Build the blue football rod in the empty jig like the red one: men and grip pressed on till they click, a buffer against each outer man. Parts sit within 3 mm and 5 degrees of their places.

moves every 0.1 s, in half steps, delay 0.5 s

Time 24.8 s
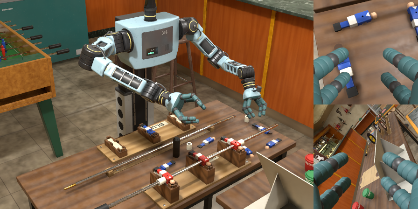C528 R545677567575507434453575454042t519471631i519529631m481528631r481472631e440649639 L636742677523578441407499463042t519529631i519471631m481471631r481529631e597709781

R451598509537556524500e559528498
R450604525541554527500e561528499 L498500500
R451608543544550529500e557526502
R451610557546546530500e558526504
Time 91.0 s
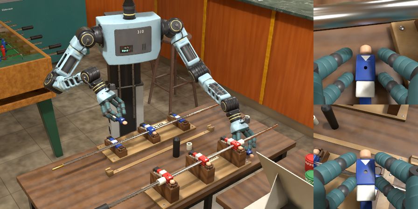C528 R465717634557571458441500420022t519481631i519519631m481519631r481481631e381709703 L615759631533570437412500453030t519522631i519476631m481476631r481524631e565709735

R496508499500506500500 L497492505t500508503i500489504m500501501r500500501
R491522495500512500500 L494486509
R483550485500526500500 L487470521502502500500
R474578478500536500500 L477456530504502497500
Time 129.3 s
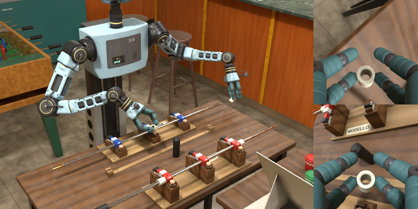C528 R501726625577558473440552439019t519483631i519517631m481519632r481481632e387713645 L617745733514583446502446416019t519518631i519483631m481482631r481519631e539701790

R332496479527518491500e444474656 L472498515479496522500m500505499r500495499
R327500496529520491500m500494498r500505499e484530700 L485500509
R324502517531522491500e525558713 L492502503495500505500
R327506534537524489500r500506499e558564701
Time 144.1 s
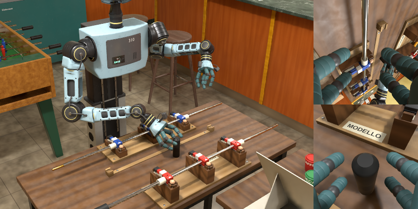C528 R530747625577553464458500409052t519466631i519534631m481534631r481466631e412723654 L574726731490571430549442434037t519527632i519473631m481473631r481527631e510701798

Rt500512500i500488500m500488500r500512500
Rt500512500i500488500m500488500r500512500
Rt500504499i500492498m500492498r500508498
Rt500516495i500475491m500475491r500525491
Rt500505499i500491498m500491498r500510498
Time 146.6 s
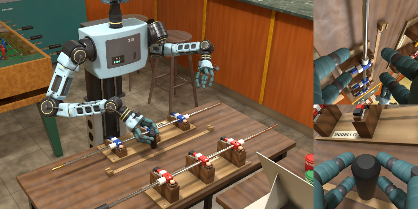C528 R503733615578554468446532422026t519479631i519521631m481523632r481478631e387715651 L574725731490571431549443434037t519527632i519473631m481473631r481527631e511701798

Rr500503499
R498500498m500495499
R492500489502504502500
R479502475505508505500r500504499
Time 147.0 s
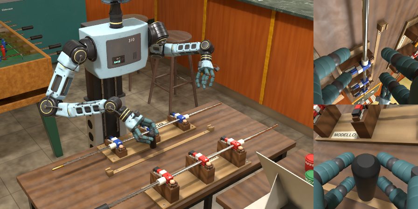C528 R503733615578554468445533423026t519479631i519521631m481522631r481478631e387715651 L574726731490571431549443434037t519527632i519473631m481473631r481527631e511701798

R456506449512518510500
R434510424519528515500m500495499
R406516405528538519500e473474476
R387516398532544521500e465468476
R369516399538546520500m500495498r500505499e457460477
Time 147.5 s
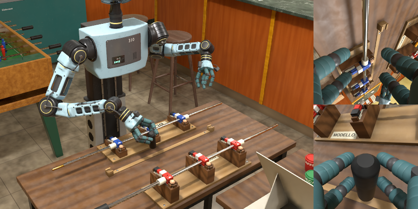C528 R503733615577555468445533423026t519479631i519521631m481522631r481478631e387715651 L574726731490571431549443434037t519527632i519473631m481473631r481527631e511701798

R358514407540548517500e451458486
R346510422543548513500
R340506435546548510500m500494498
R333502452549548503500m500494499
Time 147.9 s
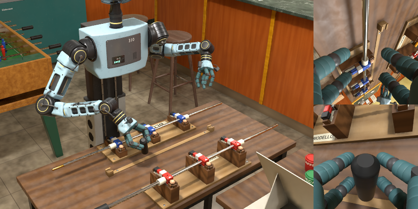C528 R492735602567564463431536437026t519479631i519521631m481522631r481478631e384713649 L574726731490571431549443434037t519527632i519473631m481473631r481527631e511701798

R329498465551548499500r500506499
R326494482551548491500
R324488494552546485500
R325482509553546477500
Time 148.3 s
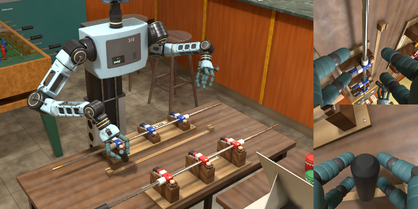C528 R469738588552578464415540465026t519479631i519521631m481522631r481478631e377706646 L574726731490571431549443434037t519527632i519473631m481473631r481527631e511701798

R325478519549544469500
R324476527546542461500
R327478532541540454500r500506498
R331486532534536449500m500493498
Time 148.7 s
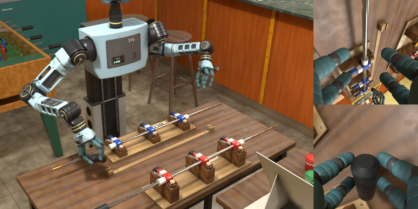C528 R442738582545586475412547500026t519479631i519521631m481522631r481478631e368701651 L574725731490571431549443434037t519527632i519473631m481473631r481527631e511701798

R344498525526532449500
R370516511518526454500r500506498
R402528499510520464500
R438532493506512477500
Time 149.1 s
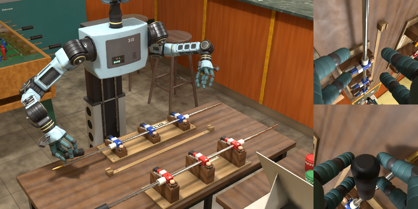C528 R415734585556582486425557534026t519479631i519521631m481522631r481478631e364701664 L574725731490571431549443434037t519527632i519473631m481473631r481527631e511701798

R466526492502508487500
R485516495m500492498r500507498
hold
hold
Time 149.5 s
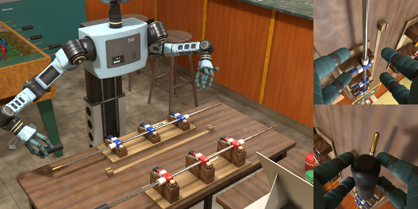C528 R391734588574566485450568554026t519479631i519521631m481522631r481479631e364703671 L574725731490571431549443434037t519527632i519473631m481473631r481527631e511701798

hold
hold
Rm500492497
hold
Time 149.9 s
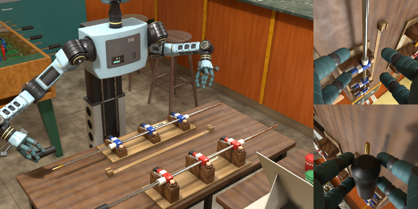C528 R385737587578560483458571557026t519479631i519521631m481522631r481479631e365704669 L574725731490571431549443434037t519527632i519473631m481473631r481527631e511701798

R502500502
Rm500492498
hold
R502498500
Rm500491498
hold
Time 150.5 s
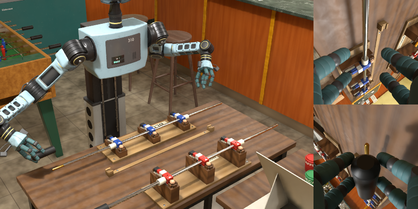C528 R385738587578560483458571557026t519479631i519521631m481522631r481479631e365704669 L574725731490571431549443434037t519527632i519473631m481473631r481527631e511701798

hold
R494504491
R488512480
R478524457
R471536440r500508498
R475544429
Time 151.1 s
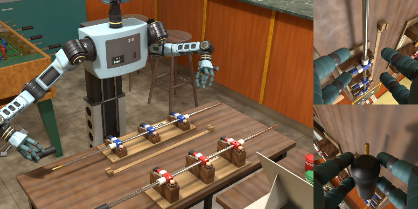C528 R385738587578560483458571557026t519479631i519521631m481521631r481479631e365704669 L574725731490571431549443434037t519527632i519473631m481473631r481527631e511701798

R483550428
R499548439
R512544453
R517532471m500490497
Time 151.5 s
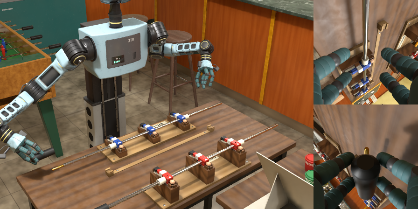C528 R384739584578560483458571557026t519479631i519521631m481521631r481479631e365703666 L574725731490571431549443434037t519527632i519473631m481473631r481527631e511701798

R515522483
R511512494
R511504502
R514500508
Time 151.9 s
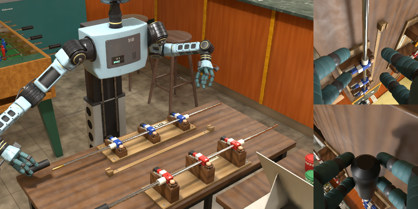C528 R381747573579559483458571557026t519479631i519521631m481521631r481479631e367701651 L574725731490571431549443434037t519527632i519473631m481473631r481527631e511701798

R516498511
R519498515
R519498515
hold
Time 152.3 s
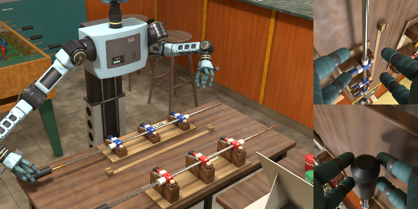C528 R383751569578560483458571557026t519479631i519521631m481521631r481479631e370700646 L574725731490571431549443434037t519527632i519473631m481473631r481527631e511701798

R507498507r500509498
hold
hold
hold
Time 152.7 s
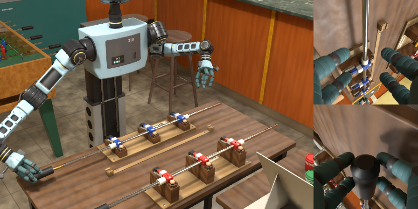C528 R385752570578560483458571557026t519479631i519521631m481521631r481479631e370702649 L574725731490571431549443434037t519527632i519473631m481473631r481527631e511701798

R505500503t500505500i500495500m500495499r500505499
R509500506m500499500r500502499
R516500509t500505500i500495500r500501500
R521498513t500501500i500499500
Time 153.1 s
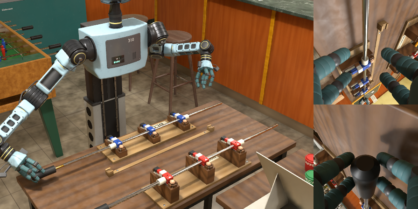C528 R387752572578560483458571557026t519479631i519521631m481521631r481479631e370703652 L574725731490571431549443434037t519527632i519473631m481473631r481527631e511701798

R523498516t500513494i500479491m500477491r500523491
R523498516t500526486i500462476m500459477r500541476
R523498516t499533478i500454462m500450462r500550462
R523498516t499531481i500456464r500549462
R525500516t499529482i500458466m500451462
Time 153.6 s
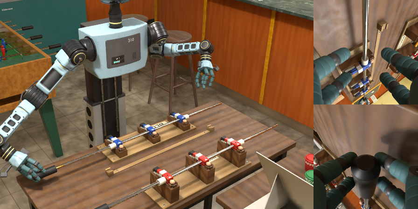C528 R388752572578560483458571557020t519482631i519518631m481522631r481478631e370704653 L574725731490571431549443434037t519527632i519473631m481473631r481527631e511701798

R527500518m500452463
R527498518
R525498516
R525498516
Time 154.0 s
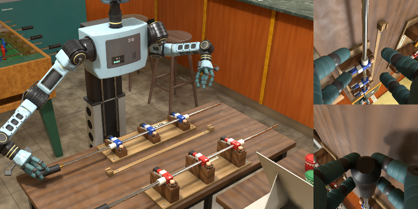C528 R391752575578560483458571557010t519487629i519513629m481520631r481481631e370706656 L574725731490571431549443434037t519527632i519473631m481473631r481527631e511701798

R523498516
R525500518
R527498518
R527498518
